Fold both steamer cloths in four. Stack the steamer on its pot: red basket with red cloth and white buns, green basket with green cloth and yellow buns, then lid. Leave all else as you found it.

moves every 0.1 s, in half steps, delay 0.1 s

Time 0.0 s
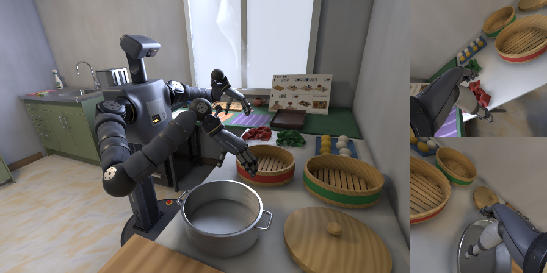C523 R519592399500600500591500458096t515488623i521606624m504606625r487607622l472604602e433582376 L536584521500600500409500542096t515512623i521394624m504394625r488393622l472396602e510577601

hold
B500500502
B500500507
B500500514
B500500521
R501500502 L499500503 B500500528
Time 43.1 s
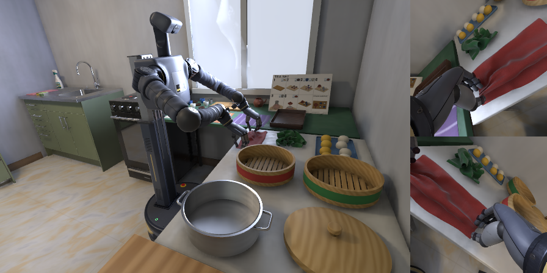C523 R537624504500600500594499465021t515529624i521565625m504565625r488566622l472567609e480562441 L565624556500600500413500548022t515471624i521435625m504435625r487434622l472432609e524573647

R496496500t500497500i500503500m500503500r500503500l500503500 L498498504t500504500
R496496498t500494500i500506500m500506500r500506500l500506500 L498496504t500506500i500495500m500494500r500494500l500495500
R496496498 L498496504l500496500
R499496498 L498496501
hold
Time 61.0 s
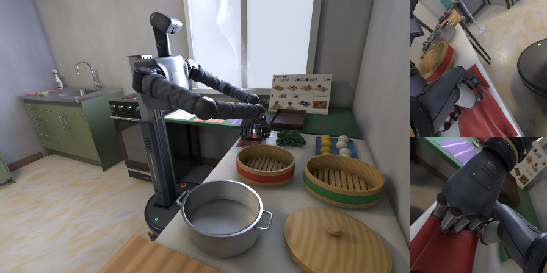C523 R568626523500600500549500587000t516546619i521559623m504562624r488562622l472563610e496557457 L549626534500600500548500588000t516455619i521440623m504438623r487437622l472435609e537572627

R499504498t500496502i500499500m500499500r500497500l500498500 L500506500t500501501i500502500m500501501r500503500
Rt500495503i500500501m500500501l500498500 Lt500504503i500501501m500500501l500502500
Rt500494503i500501501r500498500l500498500 Lt500506503i500500501r500502500l500502500
Rt500495502i500502501 Lt500506502i500499501r500502500l500502500
Rr500499500l501498500 Lr500502500l500502500
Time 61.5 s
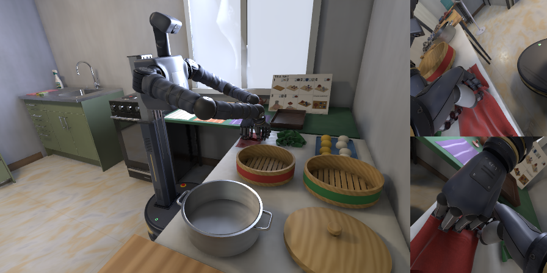C523 R568626523500600500549500587005t516540623i521558624m504561625r488558622l472560610e496557457 L549626533500600500548500588004t516459622i521441624m504439624r487441622l472439609e537572627

Rt499496501r500501500l501500500 Lt500504501r500501500l501500500
Rt499496501i500501501m500499500r500503500l500503500 Lt499504502i500500501m500501501r500498500l500498500
Rt500501500i500501500m500500501r500499500l500500499 Lt500497499m500500501r500501500l500501500
Rt500508498i500498500m500499500 Lt501487496i500505499m500502500
Rt501512496i500495498m500497499l500498500 L502506503t502481493i500508497m500504498r500503500l500503500
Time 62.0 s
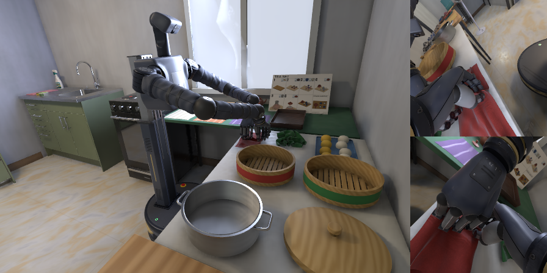C523 R568626523500600500549500587007t516538623i521559624m504560625r488558622l473560609e496557457 L549626533500600500548500588006t515462623i521442625m504440625r487442622l472440609e537572627

Rt501513495i500494498m500497499 Lt502483493i500509497m500505498
Rt502519491i499489496m500494498r500499500l500499500 Lt503480491i499512496m500506498
Rt503521490i499488496 Lt503480490i499513495
Rt503522489m500494497l500499500 Lt503479490m501506498r500502500l500501500
Ri500487495l500499500 Lt503478489i499514494
R502506499t503523489i500486495m501493498r500499500 Lm501506497l500501500
Rm501493498l500499500 Lt503478489i499515494r500502499l500501500
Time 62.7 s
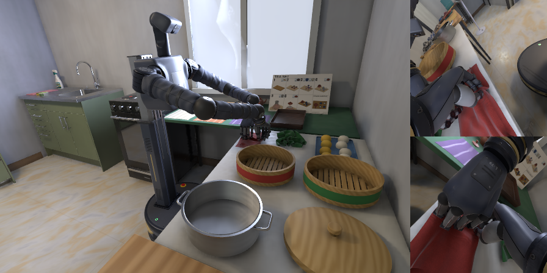C523 R568626523500600500549500587000t516543622i522558624m504558625r488555622l472557609e496557457 L549626534500600500548500588000t515456622i521442625m505443624r487445622l472443609e537572627

hold
Rt503524488r500499500l500499500
Ri498485494m500492497l500499500 Lm500506498
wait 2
Lt503478489l500501500
R501502497 L498504501
R501498497 L498500501m500507497
R502490499r500499500 L499492503
R502480499 L498482501
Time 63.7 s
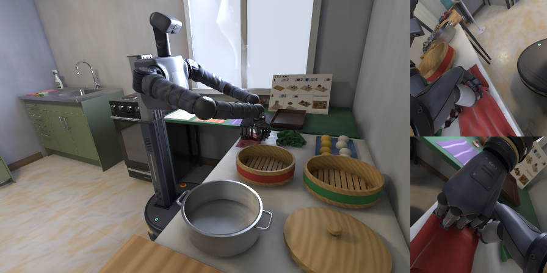C523 R567626523500600500549500587000t515543622i520558625m504557625r488554622l472556609e496556457 L549626534500600500548500588000t515455622i521442625m504443624r487446622l472445609e537572627

R502472499l500499500 L498472501t503478489i499516494
R502466499 L498466501
R500464500 L498466501
R500466500 L498466501r500501500
R502466499 L498466501t503478489
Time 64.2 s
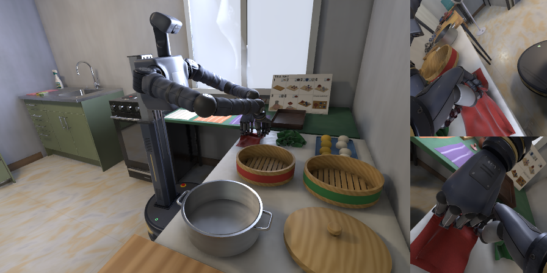C523 R568618523500600500549500587000t515543622i520558625m504557625r488553622l472555609e496552455 L549618534500600500548500588000t515455622i522442625m504443624r487446621l472445609e538569628

R502464499 L498464501
R502464499 L498464501
R502464499e503474493 L500464500i498516494l500501500
R500462500 L497464499
R502460499 L497462499
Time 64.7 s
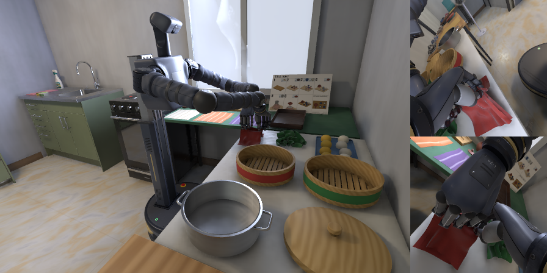C523 R568608523500600500549500587000t515543622i520558625m504557625r488553622l472555609e497546453 L549608534500600500548500588000t515455622i522442625m504443625r487446622l472445609e540566629

R502462499 L500462500t504477488m500508497r500501500
R500462500 L500464500
R500466500 L500466500i498517493
R500470500 L497470499r500501500
R497474495 L495476496
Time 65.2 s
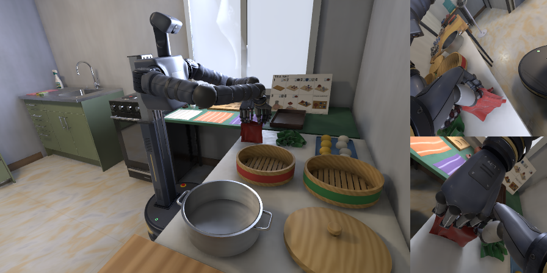C523 R568599523500600500549500587000t515543622i520558625m504557625r488553622l472555609e497542452 L549599534500600500548500588000t514455622i521442625m503444625r487447622l472446609e542562628

R493478488 L492478486
R487482480 L487482480
R484486474 L483486475
R485490476 L484492477
R489494481e491490485 L487494482
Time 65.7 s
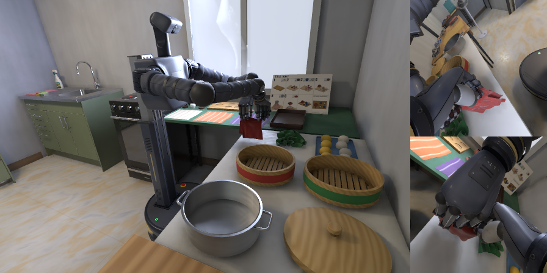C523 R565594519500600500549500587000t515543622i520558625m504557625r488553622l472555609e494540447 L546594530500600500548500588000t514455622i520442625m503444625r487447622l472446609e544562624

R493498488 L492498491
hold
L497500499
hold
R500500500
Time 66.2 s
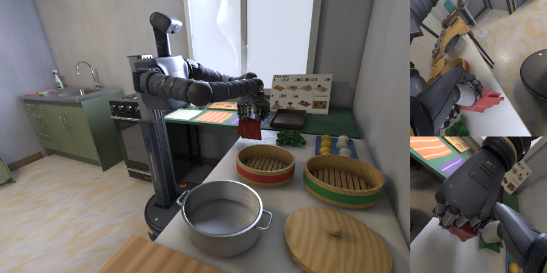C523 R564593517500600500549500587000t515543622i520558625m504557625r488553622l472555609e493539445 L544594528500600500548500588000t514455622i520442625m503444625r487447622l472446609e544562623

hold
hold
hold
hold
hold
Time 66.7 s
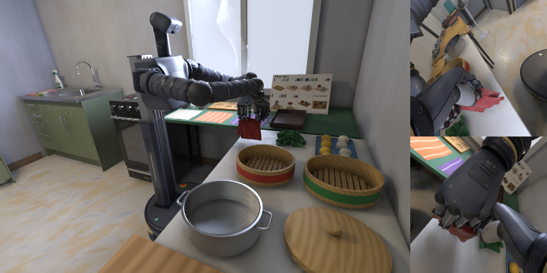C523 R564593517500600500549500587000t515543622i520558625m504557625r488553622l472555609e493539445 L544594528500600500548500588000t514455622i520442625m503444625r487447622l472446609e544562623

hold
hold
hold
hold
hold
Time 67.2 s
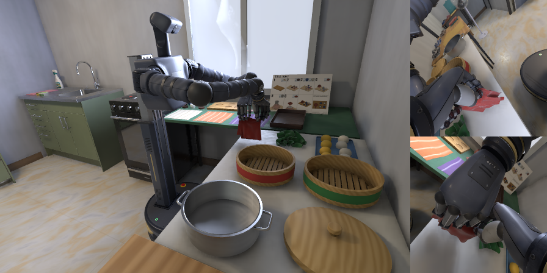C523 R564593517500600500549500587000t515543622i520558625m504557625r488553622l472555609e493539445 L544594528500600500548500588000t514455622i520442625m503444625r487447622l472446609e544562623

hold
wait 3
R500504504 L500504504
R504508510500498500500 L502508508
R504514514 L505514511
R503518517502498499500 L506518513500498500500
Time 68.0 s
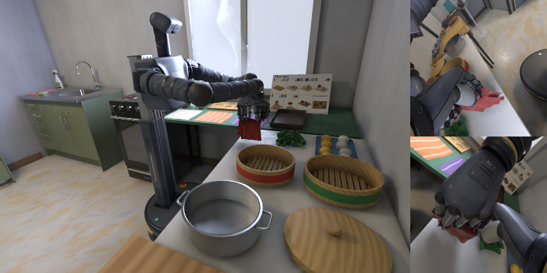C523 R564595519500600500548500588000t515543622i520558625m504557625r488553622l472555609e494540447 L545595529500600500548500588000t514455622i520442625m503444625r487447622l472446609e543562624

R501520513502498499500 L503518512e494500518
R498518508500498500500 L499516505499498498500
R493514497 L497514495
R489512486 L491512485
R487510475 L487510475
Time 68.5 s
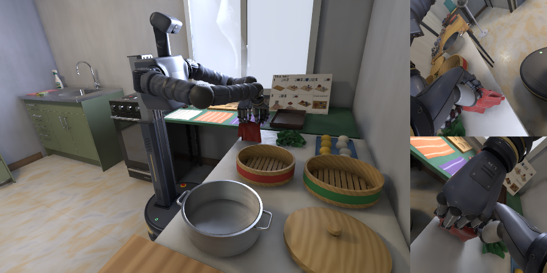C523 R563599519500600500547500588000t515543622i520558625m504557625r488553622l472555609e493543447 L544600529500600500547500588000t514455622i520442625m503444625r487448622l472446609e542563625

R484508470 L484508470
R484506470 L484508470
R485508472 L485506472
R486508473 L486506473
R486506473 L486506473
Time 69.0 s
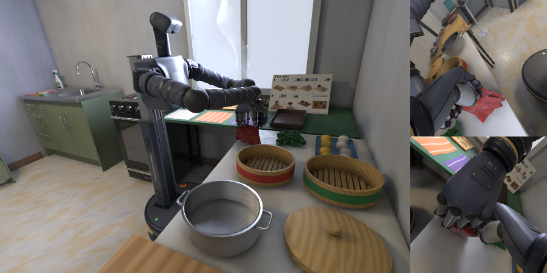C523 R559602512500600500547500588000t515543622i520558625m504557625r488553622l472555609e488544441 L540602522500600500547500588000t514455622i520442625m503444625r487448622l472446609e543566619

R486506473e481498481 L486506473
R487508475e481494481 L486506473
R487508475 L487508475
R488508477 L488510477
R488512477 L486512478
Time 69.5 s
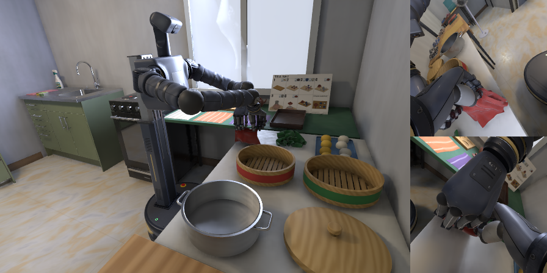C523 R556604505500600500547500588000t515543622i520558625m504557625r488553622l472555609e483544437 L537604515500600500547500588000t514455622i520442625m503444625r487448622l472446609e543568612

R486514478 L486514478
R486516478 L489516478
R489518478 L489516478
R490520480 L489518478
R490520480 L487520480
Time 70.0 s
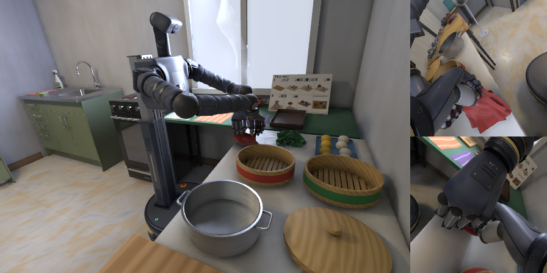C523 R553608499500600500547500588000t515543622i520558625m504557625r488553622l472555609e479547433 L534608509500600500547500588000t514455622i520442625m503444625r487448622l472446609e543570607

R490520480 L489522481
R489520478 L489520481
R489520478 L490518480
R490520480 L490520480
R491520482 L490522480
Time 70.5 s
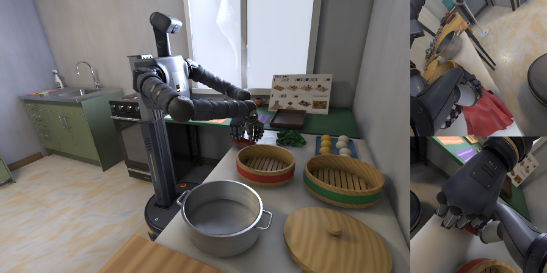C523 R550614494500600500547500588000t515543622i520558625m504557625r488553622l472555609e475549431 L531614504500600500547500588000t514455622i520442625m503444625r487448622l472446609e541573602

R490520480 L490522483
R489522481 L490520483
R490522483 L490520480
R491522482 L491522482
R492522484 L492522484
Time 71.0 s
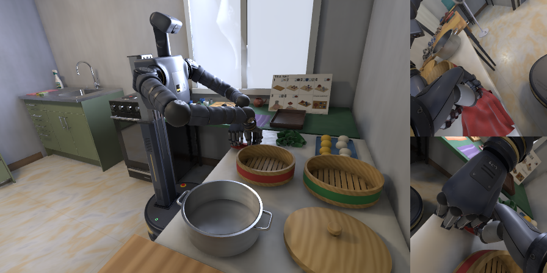C523 R548619489500600500547500588000t515543622i520558625m504557625r488553622l472555609e471552430 L529619499500600500547500588000t514455622i520442625m503444625r487448622l472446609e539576597

R493522485 L493520485
R494518487 L493518488
R496514490e496500498 L495514491
R497510495 L497510495
hold
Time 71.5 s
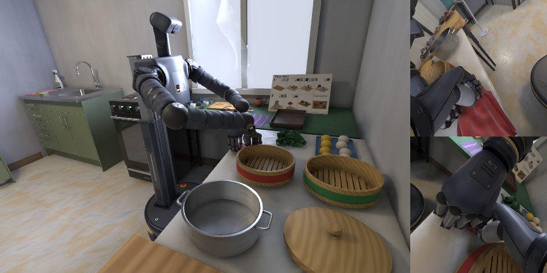C523 R546624486500600500547500588000t515543622i520558625m504557625r488553622l472555609e470554429 L527624496500600500547500588000t514455622i520442625m503444625r487448622l472446609e538578595

L500502500
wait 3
Rt503522490i500485495l500501500 Lt504479490i500516494m501506497
R500502500t501511496i500491497m500496498r500502500l500502500 Lt503490497i500510497m501503499r500498500l500498500
Rt500495501i500499500m500502500r500507500l500506500 Lt502506501i501501499m501498500r500493500l500493500
Rt499490502i500502500m500503501r500507500l500507500 L499502498t501511503i500498500m500496501r500492500
Rt499489502m500503501 Lt501513502m500496500l500494500
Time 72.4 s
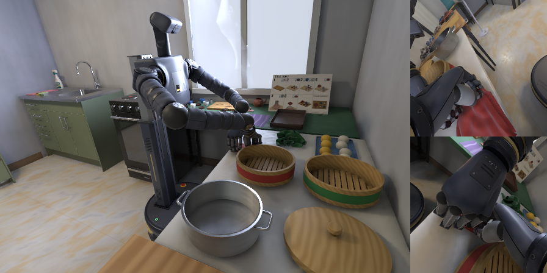C523 R546624486500600500547500588002t515541623i521558625m504558625r488557622l472559609e470554429 L527624496501600500547500588000t515458623i521442625m504442625r487443622l472441609e538578595

Li500497500
Rt500498500 Lt500503500m500499500
hold
Rt501498500i500503500m500503500r500503500l500503500 Lt500502500i500497500m500497500r500497500l500497500
R500502500
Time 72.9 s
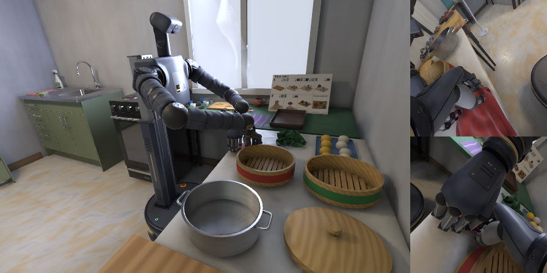C523 R546624486500600500547500588013t515533624i521561625m504561626r488561622l472563609e470554429 L527624496500600500547500588014t515468624i521439625m504439625r487439622l472437609e538578594

L500500500m500498500
Rt500499500
Rt500496500i500504500m500503500r500504500l500503500 Lt500503500i500497500m500497500r500497500l500497500
hold
hold
Rt500499500i500501500
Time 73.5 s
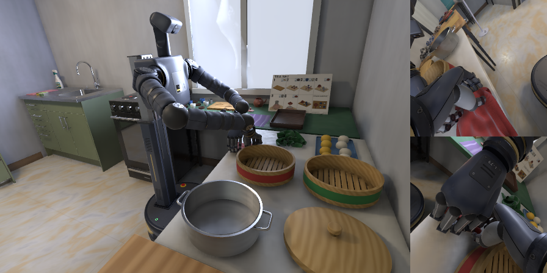C523 R546625486500600500547500588024t515527624i521566625m504566626r488567622l472568609e470554429 L527624495500600500547500588023t515472624i521434625m504434625r487434622l472432609e538578594

R499502498t500497500i500503500m500504500r500503500l500504500 L500502500t500503500i500497500m500497500r500496500l500496500
Lt500503500
hold
hold
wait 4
R499492503 L500492500
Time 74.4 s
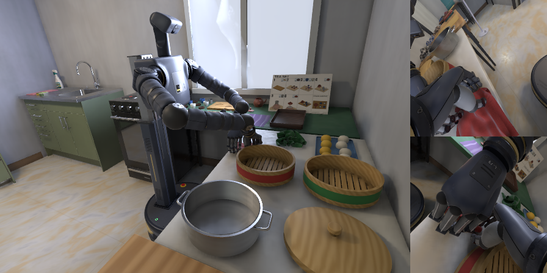C523 R546625485500600500547500588030t515524624i521569625m504570626r488570622l472572609e469554429 L527625495500600500547500588029t515475624i521431625m504431625r487430622l472428609e538578594

R499482503 L498482501
R500470500 L499470503e513482502
R500462500 L499462503
R503456501 L501456502
R501456502 L500456504
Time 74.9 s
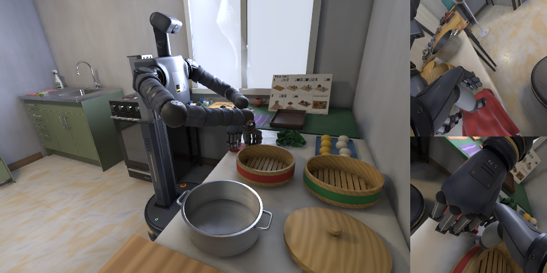C523 R546617486500600500547500588030t515524624i521569625m504570626r488570622l472572609e469551428 L527617496501600500547500588029t515475624i521431625m504431625r487430622l472428609e540574595

R500460500 L500462504
R500470500 L502472503
R500476500 L503478505500498500500
R501478497500502500500 L504482510501494502500
R501480497500504500500e496480493 L506484513501492502500
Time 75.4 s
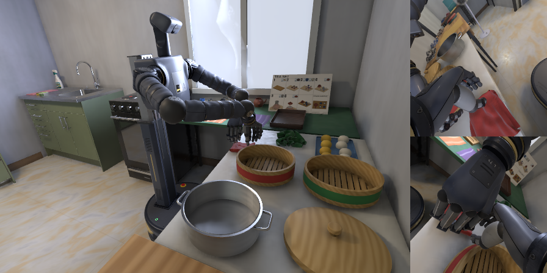C523 R546609485500600500547500588030t515524624i521569625m504570626r488570622l472572609e468547427 L527609497500600500545500589029t515475624i521431625m504431625r487430622l472428609e542571596

R499480498500506500500e496482493 L508484516500490500500
R499480498500508500500 L509484518500488500500
R498484497500508500500 L510486520500484500500
R499484494500510500500 L512488523500482500500
R498484492500512500500 L512488528500480500500
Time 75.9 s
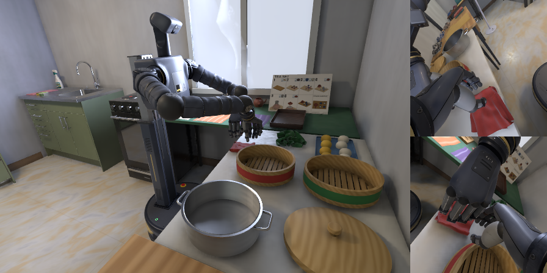C523 R546604484500600500553500585030t515524624i521569625m504570626r488570622l472572609e467543425 L530605502500600500534500594029t515475624i521431625m504431625r487430622l472428609e543570602

R498486492500514500500 L514490531500476500500
R499488494500514500500 L515490533500474500500
R499488494500514500500 L516492534500474500500
R499488491500516500500 L517492536500472500500
R498490489500518500500 L520494540500468500500
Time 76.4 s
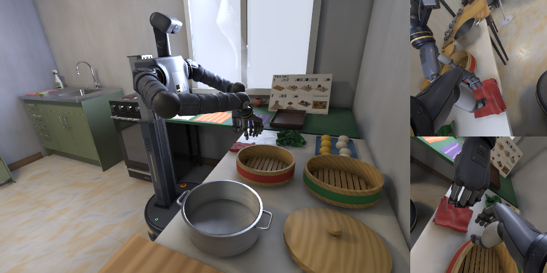C523 R546601482500600500564500577030t515524624i521569625m504570626r488570622l472572609e464541423 L534603511500600500510500599029t515475624i521431625m504431625r487430622l472428609e542570613

R496492490500518500500 L521494541500466500500
R496494490500520500500 L522496543501464502500
R495496489500520500500 L523496545501464502500
R495496489500518500500 L522498543502466499500
R498498489500518500500 L519498538502470499500
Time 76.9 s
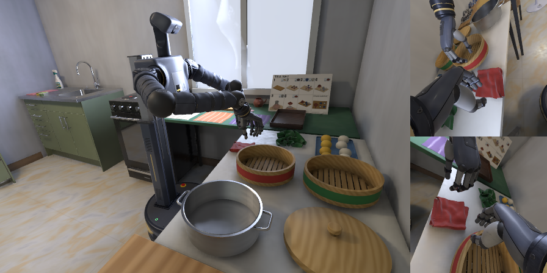C523 R545599479500600500577500564030t515524624i521569625m504570626r488570622l472572609e460539421 L540602523500600500478500598029t515475624i521431625m504431625r487430622l472428609e539570625

R499498494500514500500e496490498 L513498529500476500500
R500500496500510500500 L510500520500484500500
L506500510500492500500
hold
hold
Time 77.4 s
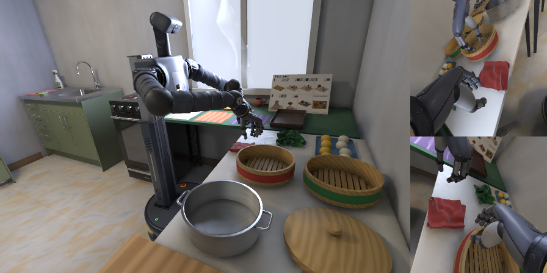C523 R545599478500600500582500558030t515524624i521569625m504570626r488570622l472572609e459538421 L543601527500600500465500594029t515475624i521431625m504431625r487430622l472428609e537570629

hold
B504500499
B514500499
B529500500
L506504499 B543500500
B553500500
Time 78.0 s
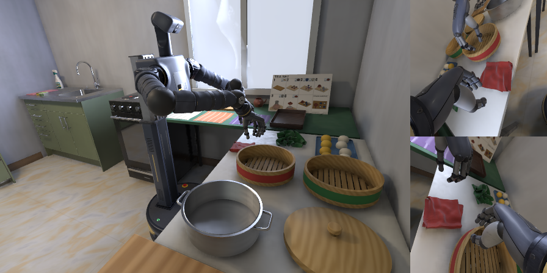C523 R551598475501600500582499558030t515524624i521569625m504570626r488570622l472572609e469538417 L549601524500600500466501594029t515475624i521431625m504431625r487430622l472428609e548570625

B558500500
B559500500
B556500500
B547500500
B535500500
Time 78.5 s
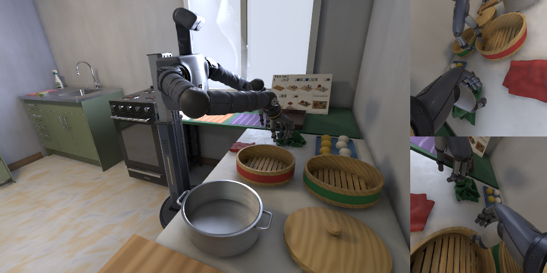C523 R580599464500600500582500558030t515524624i521569625m504570626r488570622l472572609e496538406 L578602513499600500466500594029t515475624i521431625m504431625r487430622l472428609e574570614

B521500500
R492494502499500498500
hold
hold
hold
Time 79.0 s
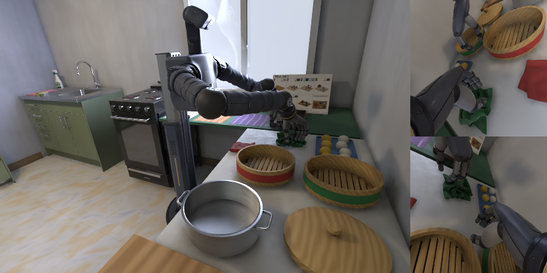C523 R586599461500600500582500558030t515524624i521569625m504570626r488570622l472572609e501538404 L584601510500600500466500594029t515475624i521431625m504431625r487430622l472428609e579570612

hold
hold
hold
hold
hold
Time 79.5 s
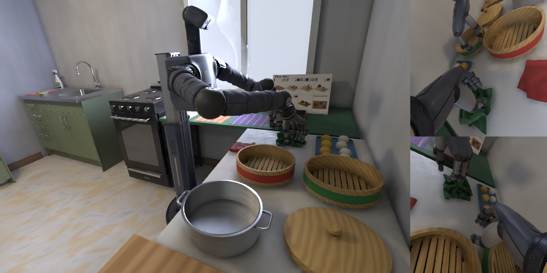C523 R586599461500600500582500558030t515524624i521569625m504570626r488570622l472572609e501538403 L584601510500600500466500594029t515475624i521431625m504431625r487430622l472428609e579570612

hold
R501500509 L503500505500498500500
R500500519m500499500l500499500 L505500511500496500500r500501500l500501500
R502500529500502500500 L507500519500492500500
R502502538t500502500r500499500 L512500523500490500500t500498500i500499500
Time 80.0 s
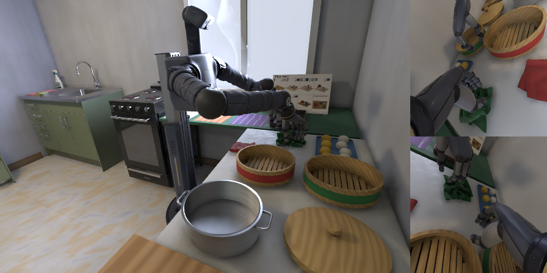C523 R587599463500600500582500558030t515524624i521569625m504569626r488570622l472572609e503538404 L585602512500600500464500593029t515475624i521431625m504431625r487430622l472428609e579570614

R503504547500502500500t500501500i500499500m500499500 L516500530500488500500t500499500i500501500m500501500
R504504552500502500500i500501500r500498500l501499500 L517502532500488500500i500499500m501500500r500501500l501501500
R505504553500504500500t500505499i500498500m500498499 L517502532500490500500t501496499i500502500m500501500
R505506553t500501500i500501500m500499500l500499500 L516502530500490500500t500499500m500502500r500502500l500501500
R504508552500502500500t500504499i500498500m500499500l500499500 L518502529500490500500t500496499m500501500l500501500
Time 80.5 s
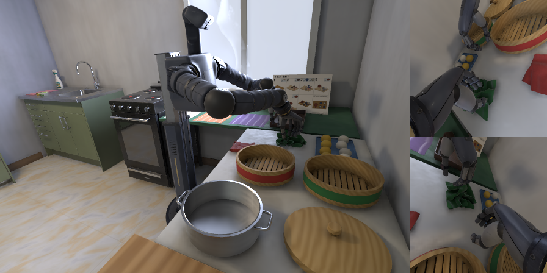C523 R588600476500600500583500555026t515528624i521568625m504567625r488568622l473570609e511541409 L589602519500600500455500589026t515473624i521432625m504432625r487432622l473430609e576568621

R502508550t500499500i500498500m500499500r500499500l500499500e530506519 L518504529502492499500t500501500i500501500m500502500l500501500
R503510547t500503500l500499500e531504521 L517504527t500497500i500501500m500501500l500501500
R503512547t500507498i500496499m500498499 L516504526500498500500t500501501
R502514546t500499500i500499500m500499500 L516508526t500497500i500502500m500501500
R502518546m500500501 L516514526t500502500i500500501m499500500
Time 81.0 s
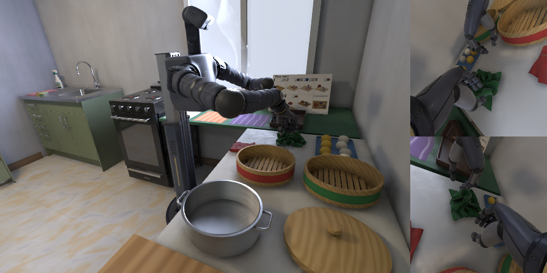C523 R589603489500600500583500555018t515532623i521565625m504566625r488567622l472569609e519543414 L594603527500600500450500587023t515471624i521434625m504434625r487433622l472431609e573565628

R501524544m500501501 L516522523m499500500
R502528541i500501500 L515530521m500499500
R501530537 L513534518i500500499m501500500
R501528532 L512530516
R500524523 L509524511
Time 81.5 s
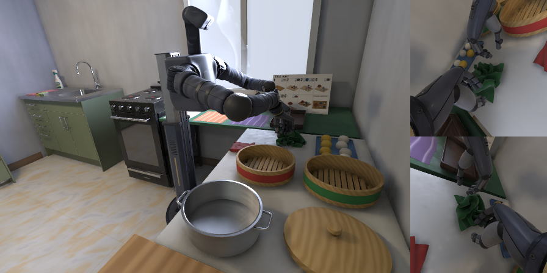C523 R589610500500600500584500555024t515528624i521566625m504566626r488567622l472569609e525549421 L598610532500600500450500587024t515473624i521434625m504433625r487433622l472431609e570565633

R499516514 L507516507
R500508507 L502508503
hold
L500500500
hold
